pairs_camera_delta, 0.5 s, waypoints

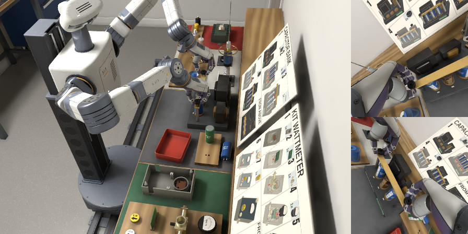R 87 -66 1265, 7 72 69, 93 -29 22, 16, tips 15 31 124, 24 61 125, 6 61 126, -10 43 56, -22 42 51. L 127 -204 1408, 6 72 69, -99 -1 11, 21, tips 15 -27 124, 24 -62 125, 7 -63 126, -10 -41 66, -22 -39 60. Base. Camera 986, -7 -72 -69

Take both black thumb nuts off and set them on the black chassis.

R: position x=+0 y=+0 z=+1 rotation rx=-2.3 ry=-25.9 rz=-24.4 grip=-15 thumb thumb_x=+2 thumb_y=+18 thumb_z=-6 index index_x=-1 index_y=-8 index_z=-3 middle middle_x=+0 middle_y=-9 middle_z=-4 ring ring_x=+0 ring_y=+0 ring_z=+0 little little_x=+1 little_y=+0 little_z=+0 | L: position x=+0 y=+0 z=+0 rotation rx=-2.2 ry=-24.8 rz=-23.7 grip=-20 thumb thumb_x=+2 thumb_y=-18 thumb_z=-5 index index_x=-2 index_y=+9 index_z=-3 middle middle_x=-1 middle_y=+10 middle_z=-4 ring ring_x=+0 ring_y=+0 ring_z=-3 little little_x=+1 little_y=+0 little_z=-3 | base forward=+0 left=+0 turn_left=+0.0
